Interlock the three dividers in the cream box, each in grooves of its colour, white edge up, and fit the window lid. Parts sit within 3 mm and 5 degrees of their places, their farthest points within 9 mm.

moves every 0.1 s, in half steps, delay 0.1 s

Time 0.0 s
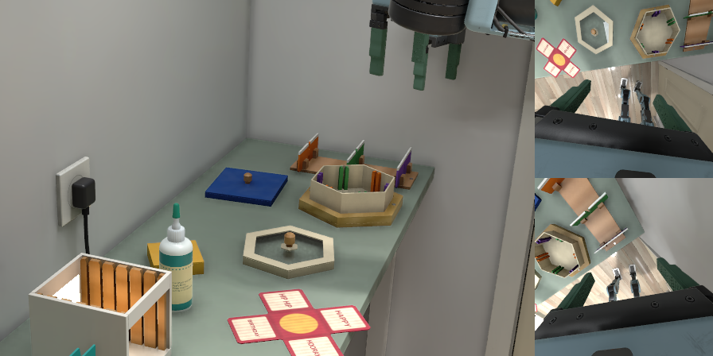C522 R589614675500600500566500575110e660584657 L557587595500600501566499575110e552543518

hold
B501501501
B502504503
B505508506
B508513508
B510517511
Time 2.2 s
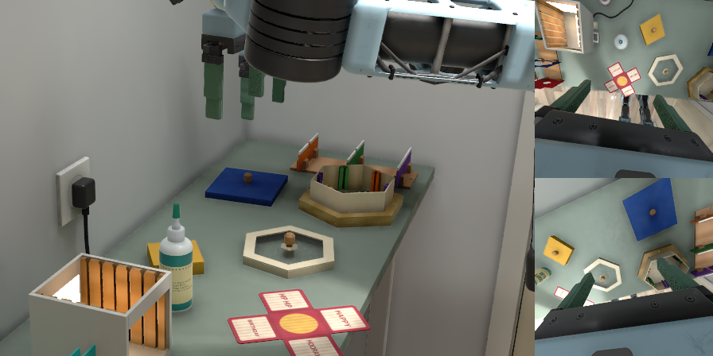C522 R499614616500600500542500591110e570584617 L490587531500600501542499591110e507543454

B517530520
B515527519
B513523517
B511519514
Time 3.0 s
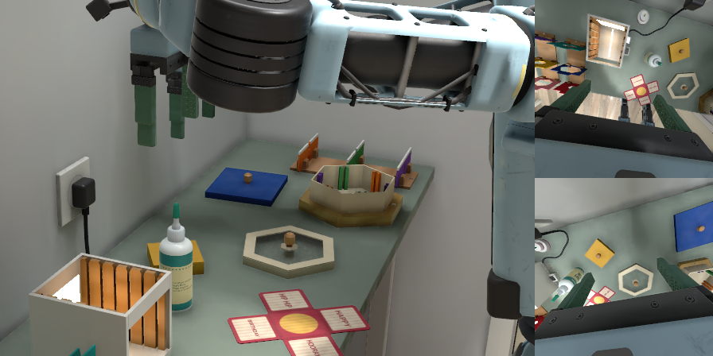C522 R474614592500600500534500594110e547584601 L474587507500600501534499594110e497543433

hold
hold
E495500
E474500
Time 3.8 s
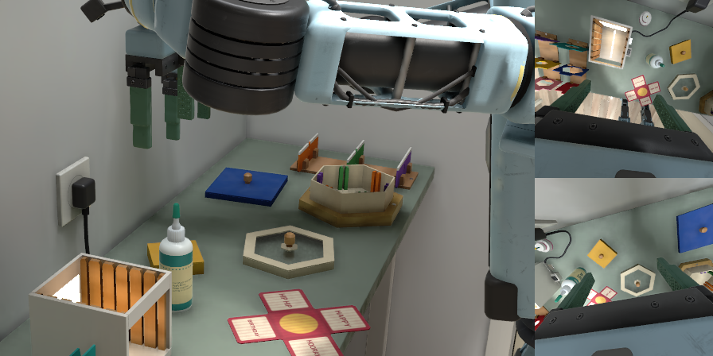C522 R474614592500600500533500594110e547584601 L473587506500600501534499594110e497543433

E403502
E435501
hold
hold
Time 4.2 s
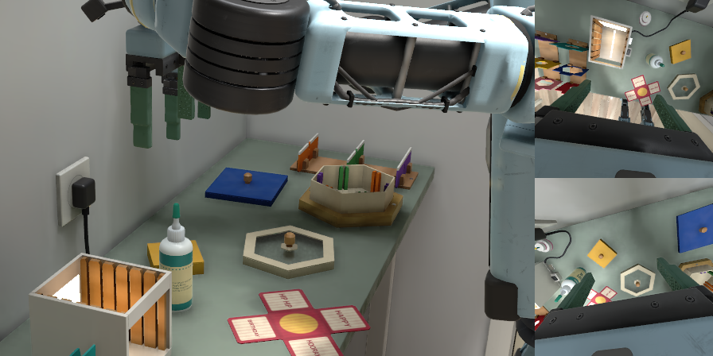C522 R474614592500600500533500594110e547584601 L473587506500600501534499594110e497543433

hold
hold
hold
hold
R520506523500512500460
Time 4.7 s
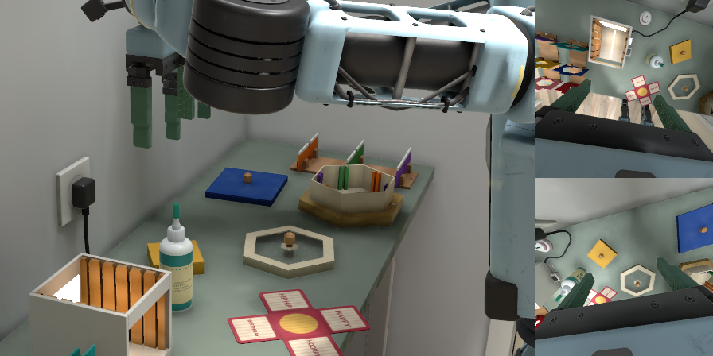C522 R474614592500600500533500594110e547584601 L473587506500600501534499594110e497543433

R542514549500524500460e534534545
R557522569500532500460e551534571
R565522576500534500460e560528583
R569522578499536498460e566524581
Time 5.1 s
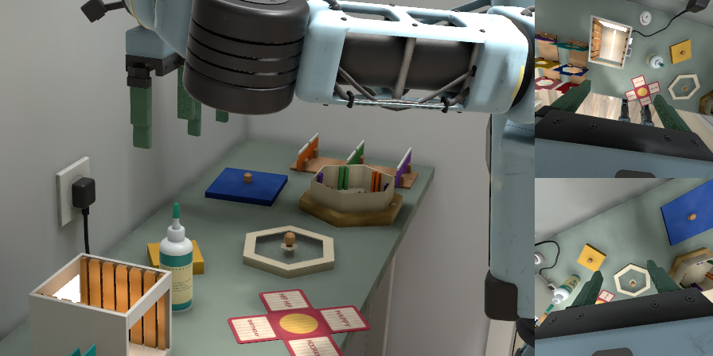C522 R485618605499600501553500585063e557591615 L473587507500600501534499594110e497543433

R569524578499538498460e567522572
R567520579500538500465e571510574
R567522579500538500500e576496578
R569524578499538498500e579484578
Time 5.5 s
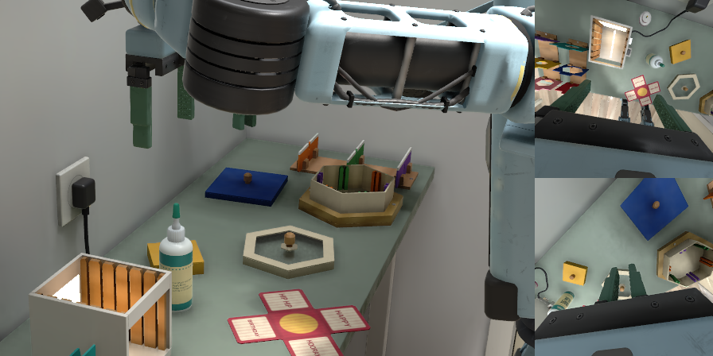C522 R500623622499600501574500567013e573593631 L473587506500600501534499594110e497543433

R569522578499538498500e581474577
R569522578499538498500e582468569
R568522577500538500500e580478553
R566520578500536500500e576488538
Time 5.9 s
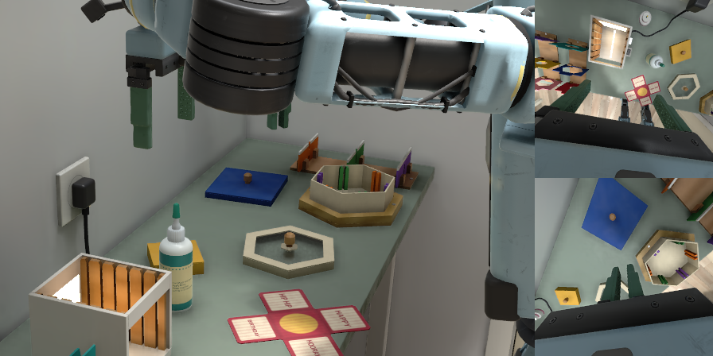C522 R516628641500600500592500540013e590588645 L473587507500600501534499594110e498543433

R569526578499536498500
R567522579500538500500
R567522579500538500500
R567522579500538500500
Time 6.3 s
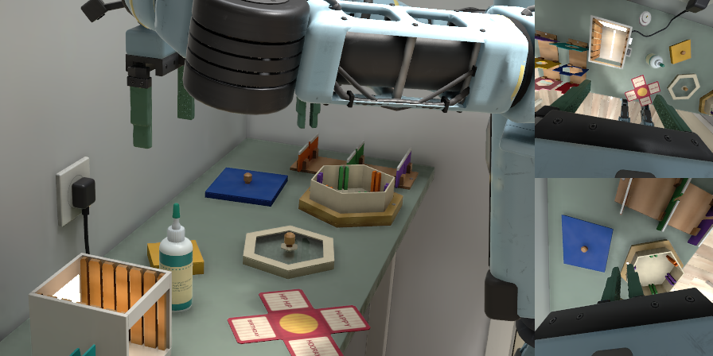C522 R531633658500600499599500513013e606586651 L473587507500600501534499594110e497543433

R567524579500538500500
R568524577500536500500
R569524578500536500500
R567526579502538499500
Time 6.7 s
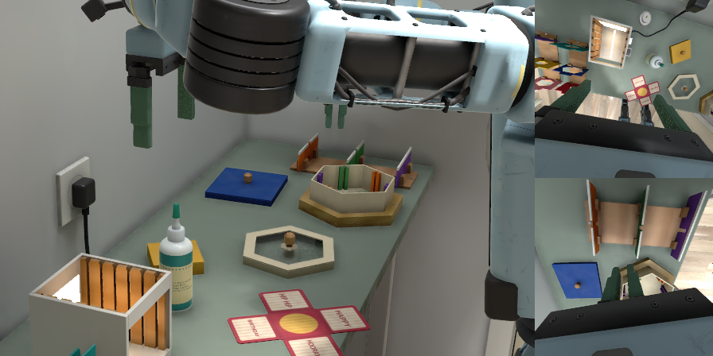C522 R544638672500600499599500489013e619583654 L473587507500600501534499594110e497543433

R565528576502536499500
R553528560500528500500
R537528542500520500500
R520526523502512499500
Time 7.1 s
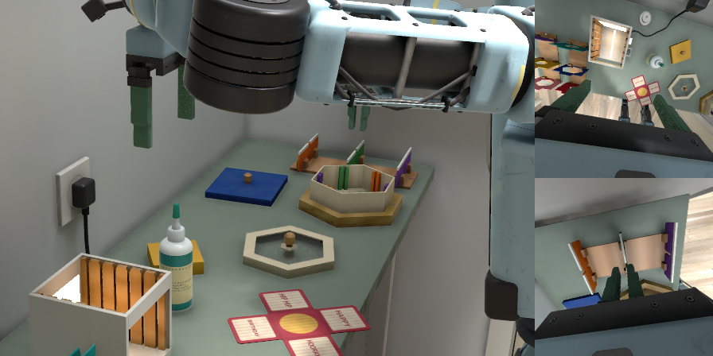C522 R555644686500600499595500468013e625581654 L473587507500600501534499594110e497543433

R506522505
R499514498
R500508500
hold
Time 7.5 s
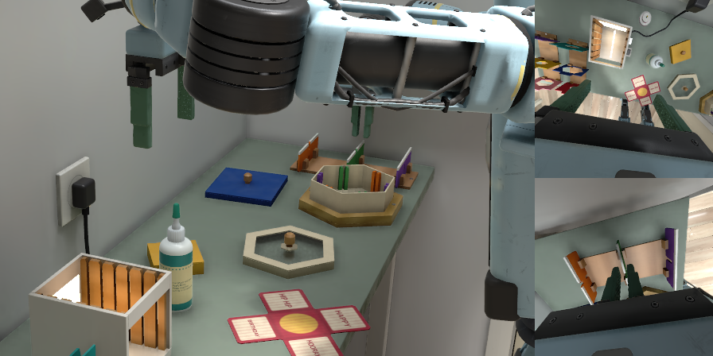C522 R556647686500600500594500466013e625582654 L473587506500600501534499594110e497543433

hold
hold
hold
R499500498
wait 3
R496514498
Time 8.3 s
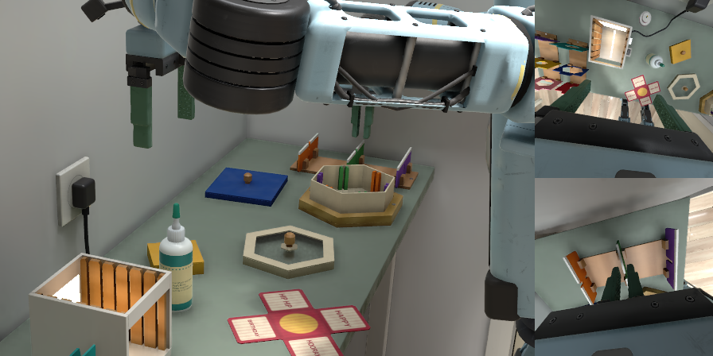C522 R556647686500600500594500466013e625582654 L473587507500600501534499594110e497543433

R494530499498498501500
R496538498
R498534501
R500524500
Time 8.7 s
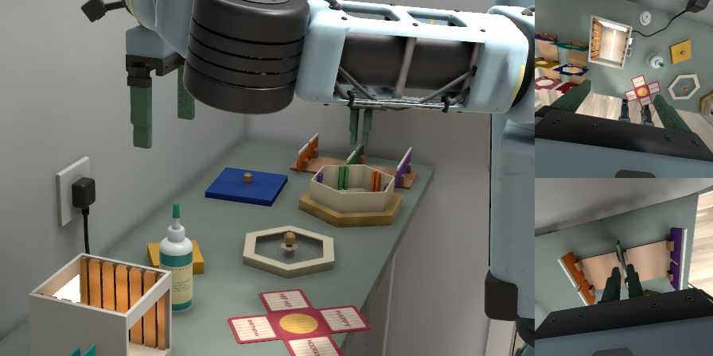C522 R555653686500600499594500467013e623585653 L473587507500600501534499594110e497543433

R500514500
hold
R500502500
hold
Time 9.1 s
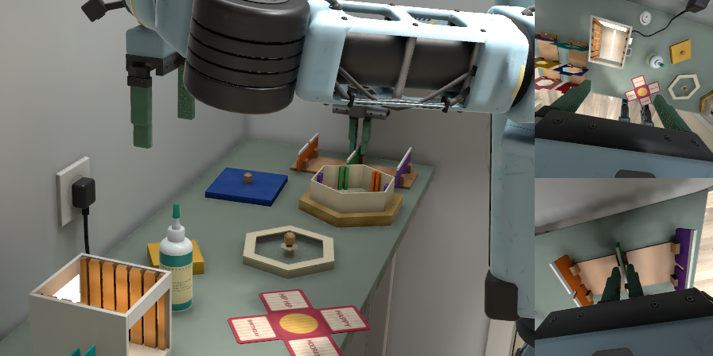C522 R555656686500600499594500467013e623586652 L473587507500600501534499594110e497543433

hold
R500500500500500500487
hold
hold
hold
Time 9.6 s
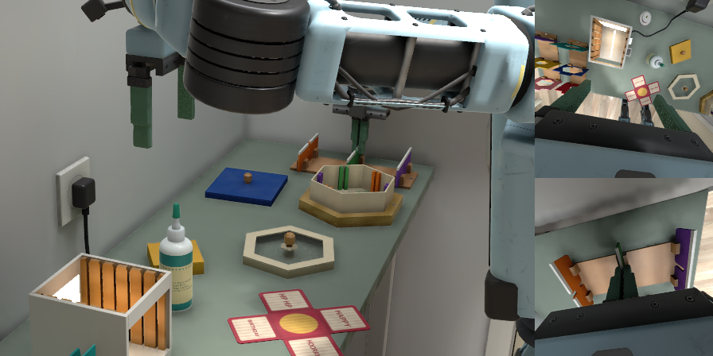C522 R555656686500600499594500467003e623586652 L473587506500600501534499594110e497543433

R500496500
R500478500
R499456498
R497438490500496500500
R495432476500492500500
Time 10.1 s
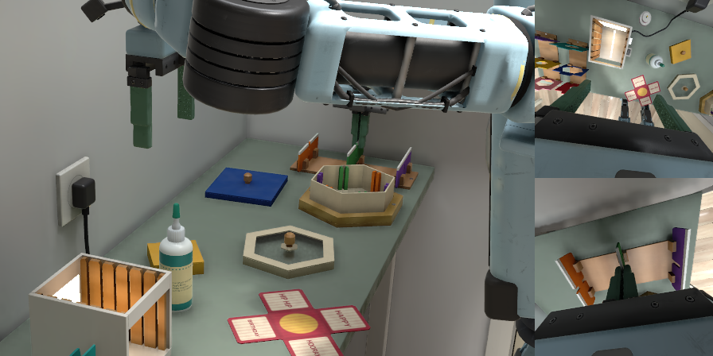C522 R555650686500600499594500467003e625583654 L473587507500600501534499594110e497543433

R490446447500484500500
R485468424500474500500
R484484412500470500500
R483490410499470498500
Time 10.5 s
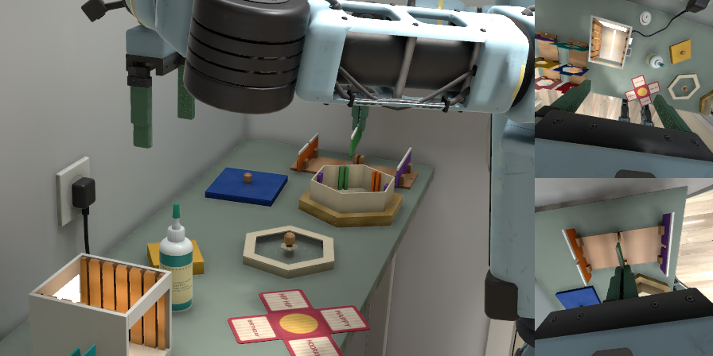C522 R552639671500600500599501484003e628580655 L473587506500600501534499594110e497543433

R483494410499472498500
R481496412498472501500
R483498410498470501500
R482500413500472500500
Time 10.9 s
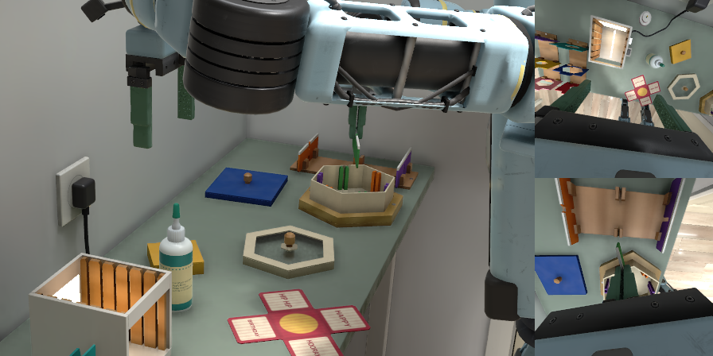C522 R548638652500600500600500505003e626583653 L473587507500600501534499594110e497543433

R485502431500478500500
R491506452499484498500
R496510475499490498500
R498514491
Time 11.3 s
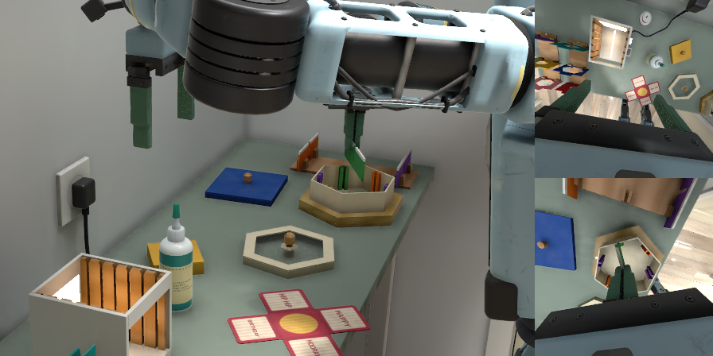C522 R546639641500600500598500518003e622587652 L473587506500600501534499594110e497543433

R500512500
R500508500
R500504500
hold
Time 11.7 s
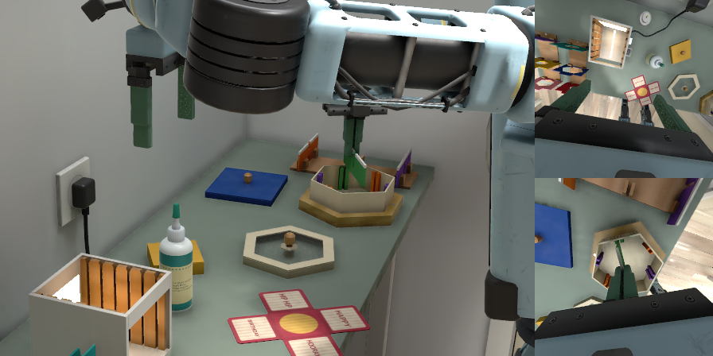C522 R546641640500600500598500518003e623588652 L473587507500600501534499594110e497543433

hold
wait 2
R501502504
R501504504
R501506504
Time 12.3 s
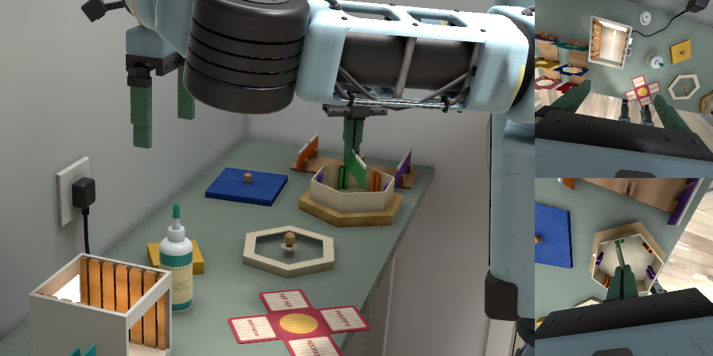C522 R546642641500600500598500518003e623587652 L473587506500600501534499594110e497543433

R501508502
R500512500
R500514500
R500518500
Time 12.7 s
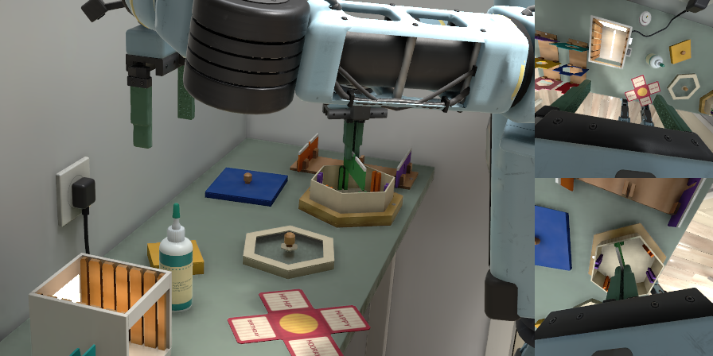C522 R546644641500600500598500518003e623588651 L473587506500600501534499594110e497543433

R500522500
R500524500
R500524500
R500526500
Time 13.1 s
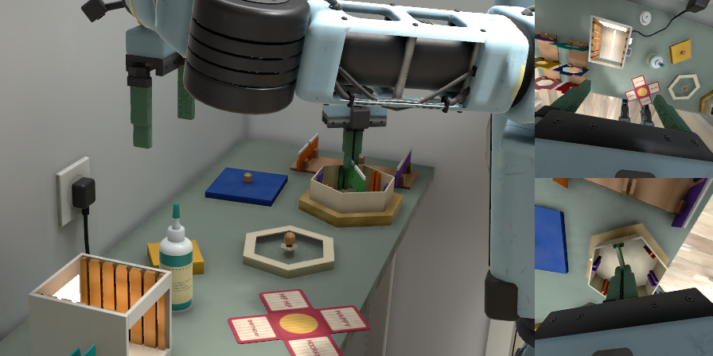C522 R546648641500600500598500518003e623590650 L473587507500600501534499594110e497543433

R500528500
R500528500
R500526500
R500518500
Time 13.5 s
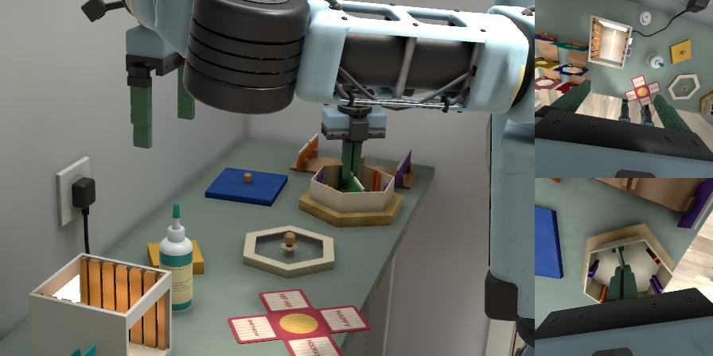C522 R546655641500600500598500518003e623592649 L473587506500600501534499594110e497543433

R500512500
hold
hold
hold
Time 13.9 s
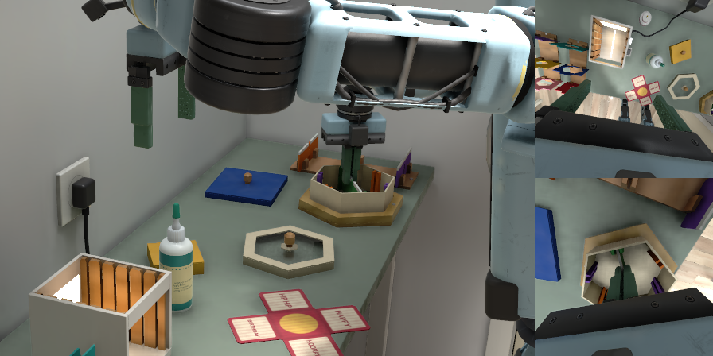C522 R546655641500600500598500518003e623593649 L474587506500600501534499594110e497543433

hold
R500512500
R500514500
R500518500
R500522500
hold
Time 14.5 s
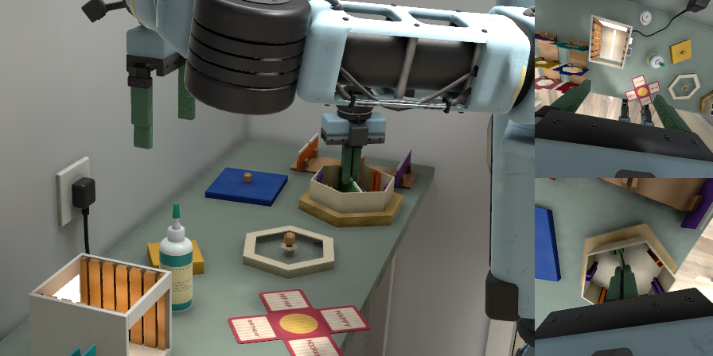C522 R546655641500600500598500518003e622593649 L474587506500600501534499594110e497543433

hold
R500516500
R500508500
hold
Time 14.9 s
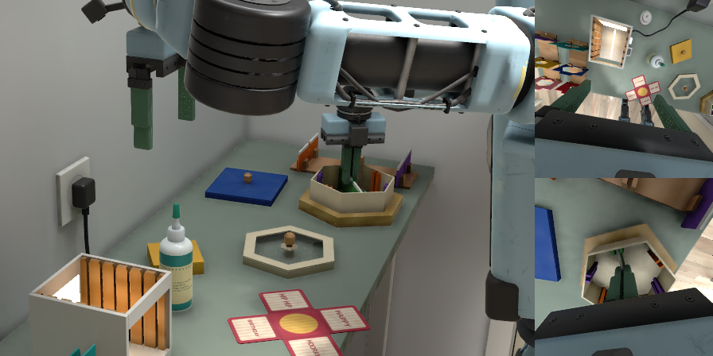C522 R546655641500600500598500518003e622593649 L473588506500600501534499594110e497543433

hold
hold
hold
R500514500
R500520500
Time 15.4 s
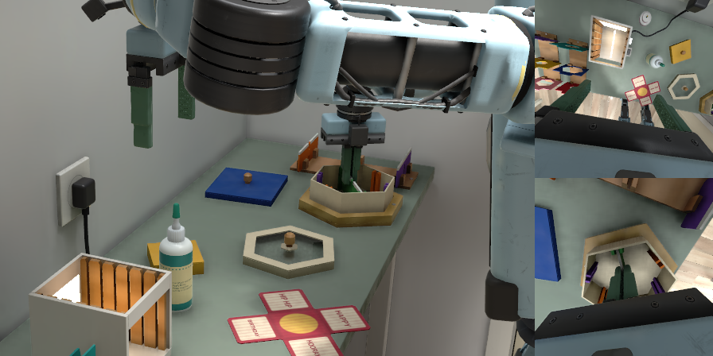C522 R546655641500600500598500518003e623593649 L474587506500600501534499594110e497543433

R502526499
R502532499
R502532499500502500500
hold
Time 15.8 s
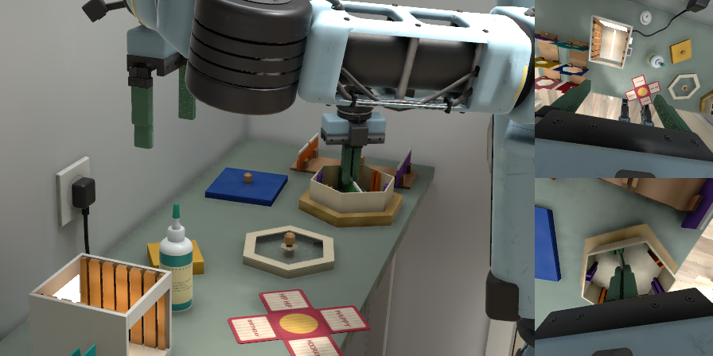C522 R546655641500600500598500518003e622593649 L474587506500600501534499594110e497543433

R502520499
R502510499
R502508499
hold
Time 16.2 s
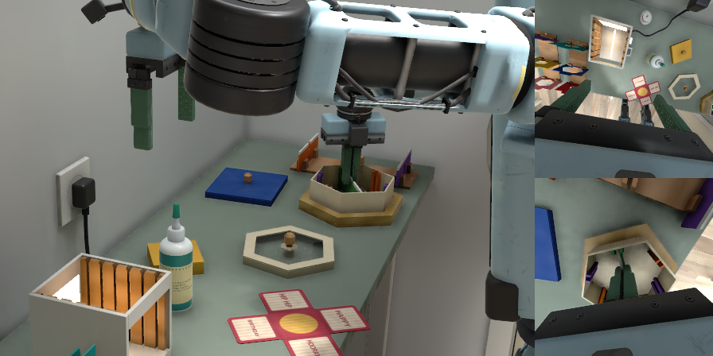C522 R546655641500600500598500518003e623593649 L473587506500600501534499594110e497543433

hold
R500508500500500500500
R500508500500500500511
hold
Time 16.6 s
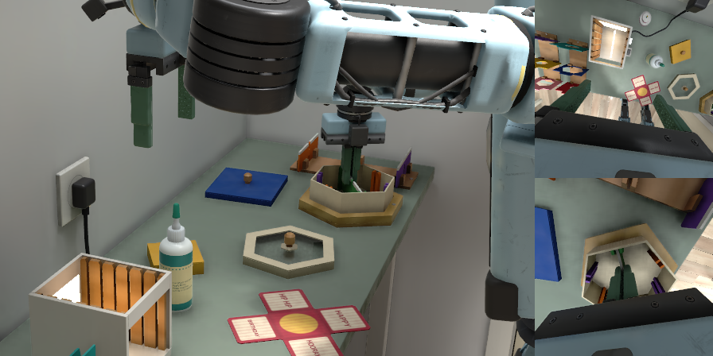C522 R546655641500600500598500518007e623593649 L473587506500600501534499594110e497543433

hold
hold
R502494499
R502474499
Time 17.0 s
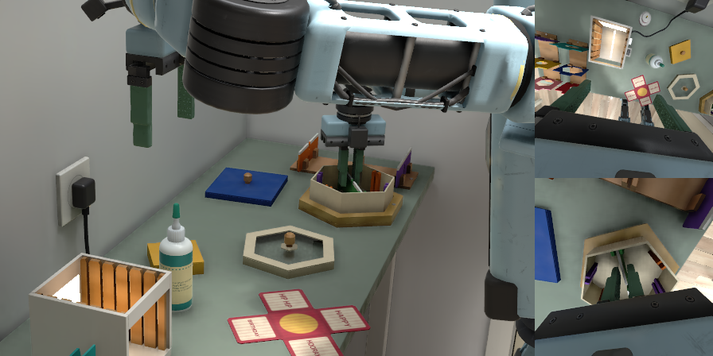C522 R546656641500600500598500518014e623593649 L473587507500600501534499594110e497543433

R500454503
R495456514500504500500
R492468529500508500500
R486484561499518498500
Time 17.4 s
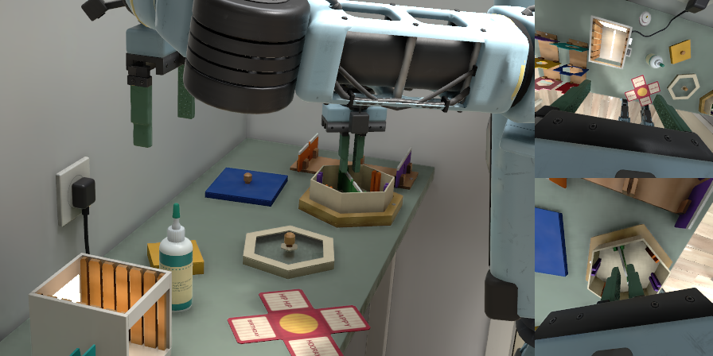C522 R546648643500600500599500516014e623590650 L473587506500600501534499594110e497543433

R476492591500526500500
R471498604500528500500e467494502
R471498604500528500500
R471500604500530500500
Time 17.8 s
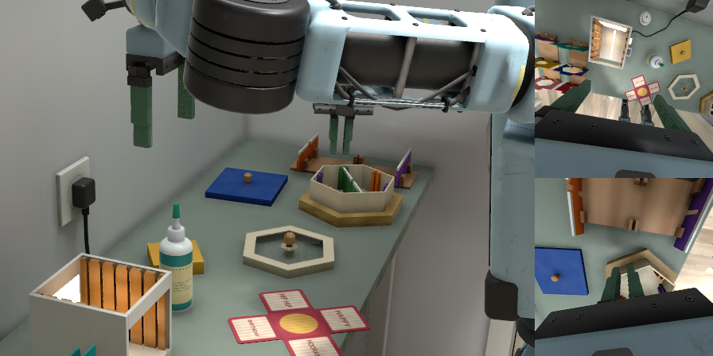C522 R541646662500600500600500498014e616588651 L473587507500600501534499594110e498543433

R471504604502530499500
R471504604502528499500
R473504600501526502500
R479506581503522500500
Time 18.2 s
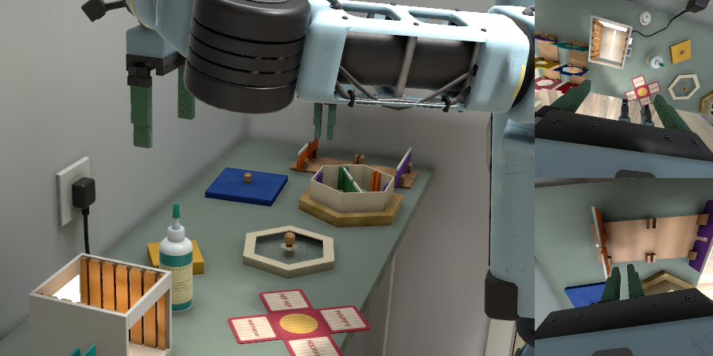C522 R534646687500600499597500474014e601587649 L473587507500600501534499594110e497543433

R483508558503516500500
R491512532502510499500
R497518512
R498516501
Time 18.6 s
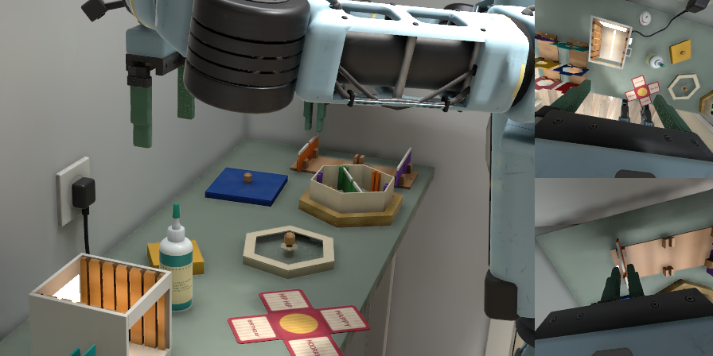C522 R532648695500600499594499466014e592585647 L473587506500600501534499594110e497543433

R500510500
hold
hold
hold
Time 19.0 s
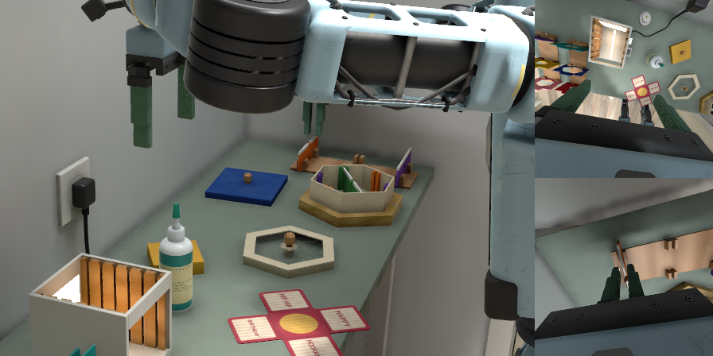C522 R532650695500600500594500466014e591585647 L473587507500600501534499594110e497543433

R500512500
R501524502
R500530500
R498526501
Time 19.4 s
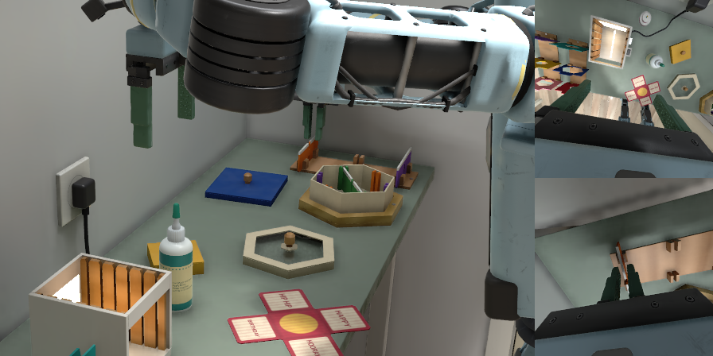C522 R532654695500600500594500466014e590586646 L473587507500600501534499594110e497543433

R500520500
R500512500
hold
R500502500
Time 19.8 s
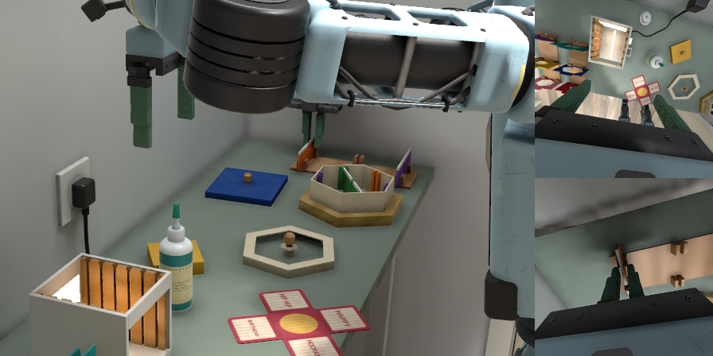C522 R532657695500600500594500466014e588587645 L473587506500600501534499594110e497543433

hold
hold
R500500500500500500486
hold
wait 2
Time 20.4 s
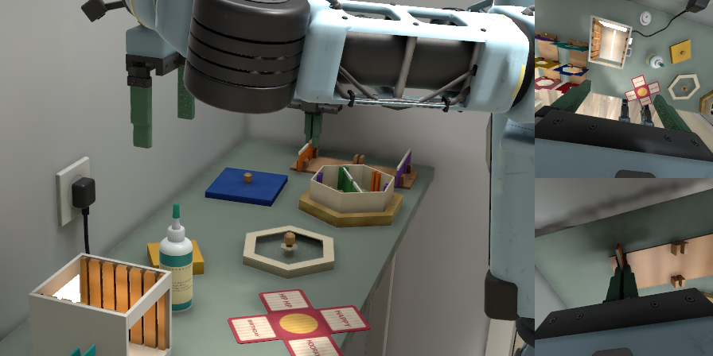C522 R532657695500600500594500466003e588587645 L473587506500600501534499594110e497543433

R500488500
R500468500
R502448493
R507434482500504500500
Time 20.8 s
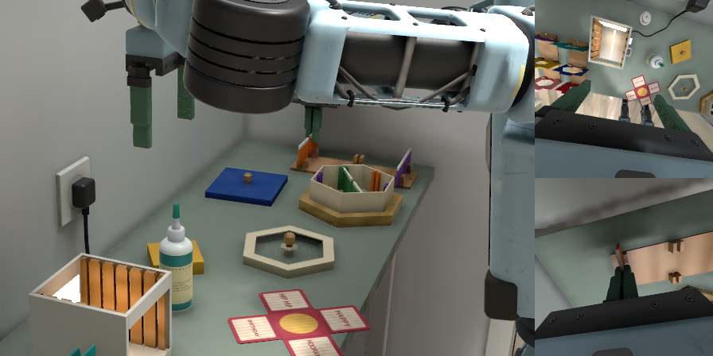C522 R532649694500600500594500466003e592586647 L473587507500600501534499594110e497543433

R514440462500510500500
R523458438498518501500e576504521
R530476417497522500500
R534486409499524498500
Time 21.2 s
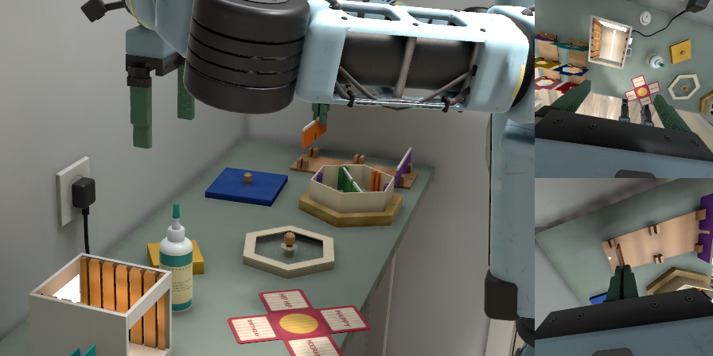C522 R536641683500600500590500456003e607587651 L473587507500600501534499594110e497543433

R533492408499524498500
R533496408497524500500
R533498408498526501500
R533498408498526501500
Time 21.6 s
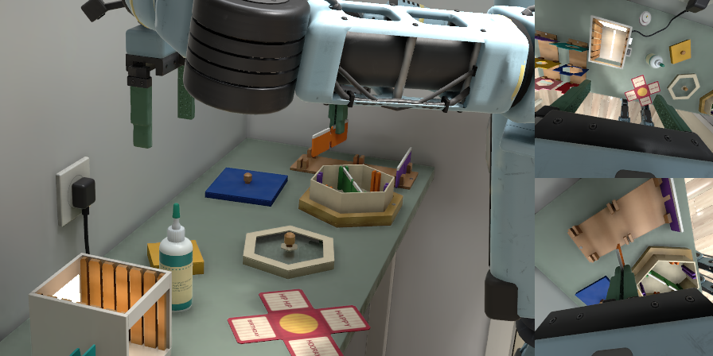C522 R543639663500600501580501440003e620588651 L473587506500600501534499594110e497543433

R533500408497526500500
R534500409499526498500
R530502417499522498500
R522506436499516498500
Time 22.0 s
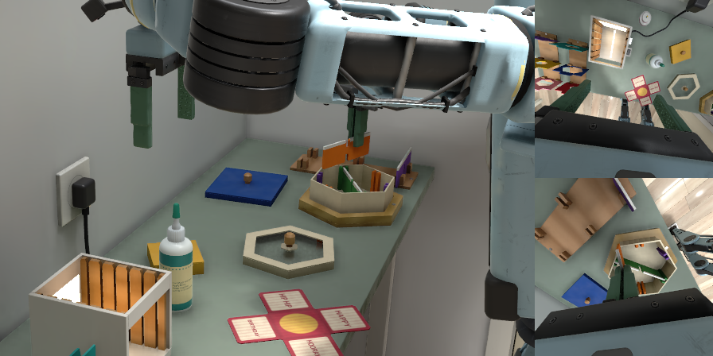C522 R551639642500600500567500426003e627589650 L473587506500600501534499594110e497543433

R513510460498510501500
R505512484498506501500
R502514496500502500500
R500510500
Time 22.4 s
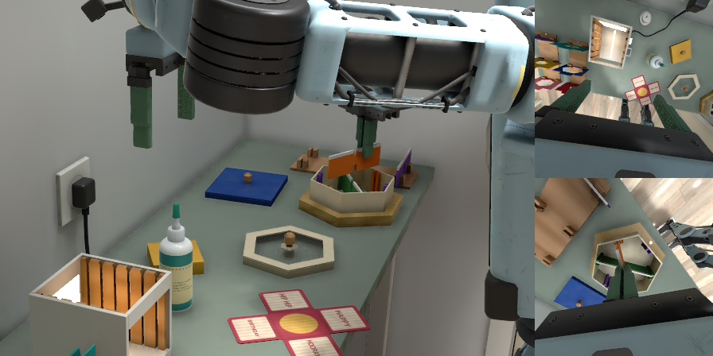C522 R552641639500600500564500423003e629591649 L473587507500600501534499594110e497543433

R500506500
hold
R500502500
hold
hold
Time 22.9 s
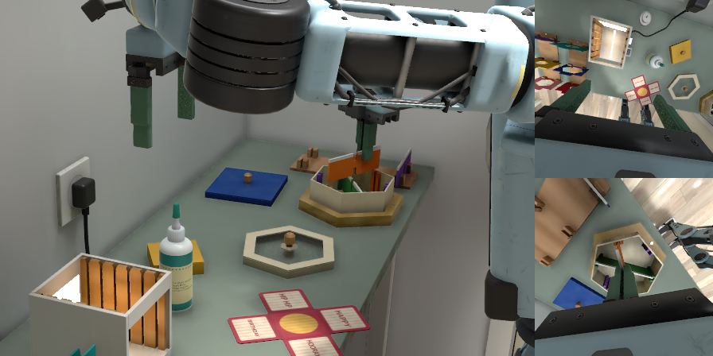C522 R552642639500600500565500424003e629591649 L473587507500600501534499594110e497543433

hold
R500504503
R498508504
R500512503
R500514500
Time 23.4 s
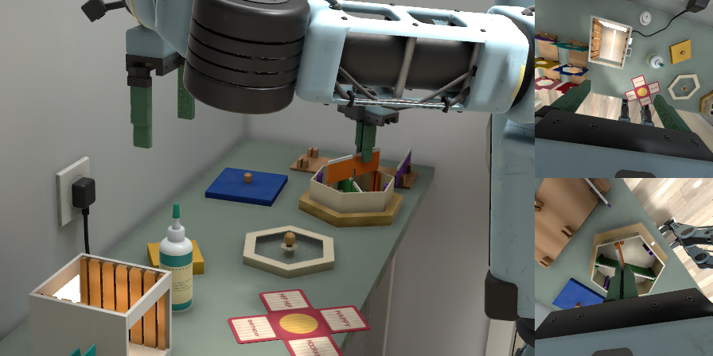C522 R552644639500600500565500424003e629592649 L473587507500600501534499594110e497543433

R500518500
R500520500
R500524500
R500528500
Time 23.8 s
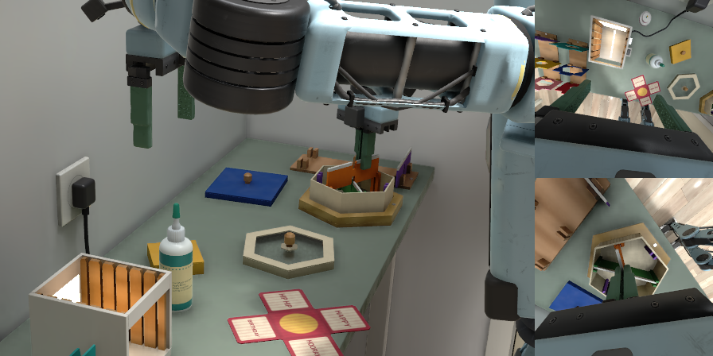C522 R552648639500600500565500424003e629593648 L473587506500600501534499594110e497543433

R500530500
R500530500e500504497
R501532502
R501530502
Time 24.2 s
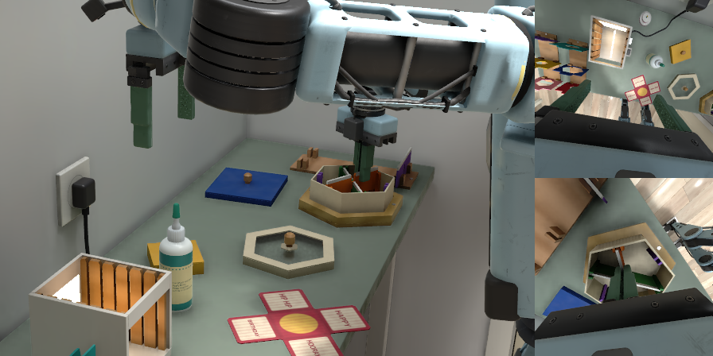C522 R552654639500600500565500424003e629595647 L473587506500600501534499594110e497543433

R500526500
R500518500
R502512499
R502506499
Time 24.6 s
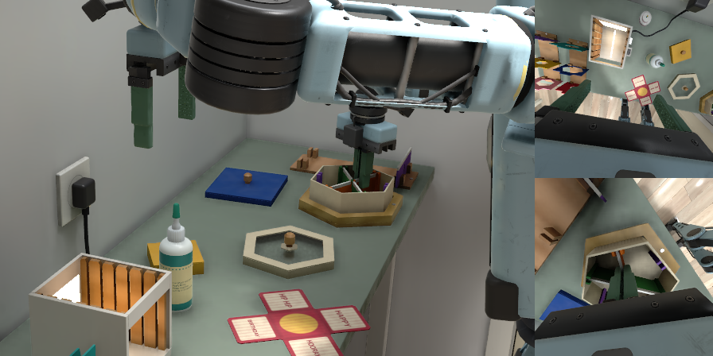C522 R552656639499600500565501424003e629596646 L474587506500600501534499594110e498543433

R500504500
hold
hold
hold
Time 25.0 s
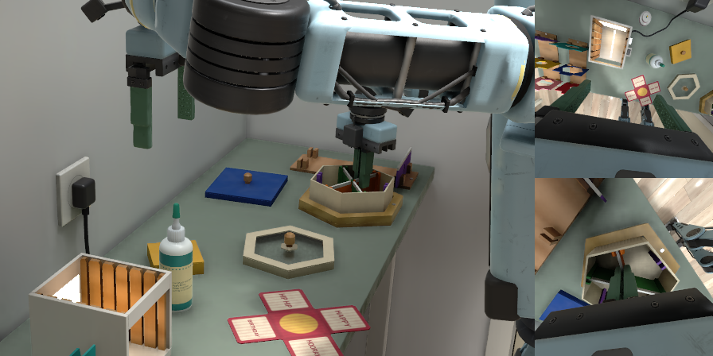C522 R552656639500600500565500424003e629596646 L473587506500600501534499594110e497543433

R500504500500500500511
hold
hold
hold
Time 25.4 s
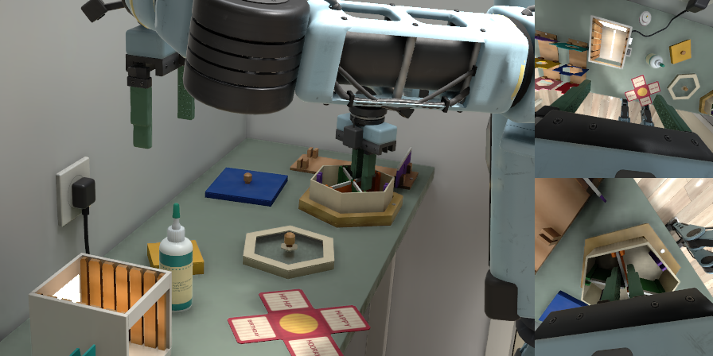C522 R552657639500600500565500424014e629596646 L473587507500600501534499594110e497543433

R502494499
R502476499
R500458500
R498456501
